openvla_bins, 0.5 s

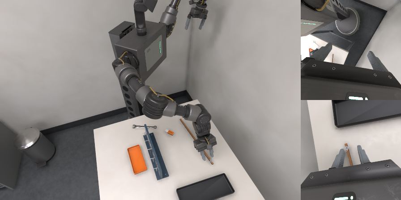R 319 314 986, 28 89 37, -93 35 -14, 39. L 296 -498 1215, -18 71 68, 89 -17 41, 110. Base. Camera 1029, -8 -67 -74

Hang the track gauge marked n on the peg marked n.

146 133 135 118 118 125 92 128 128 128 128 128 128 255 128 128 128
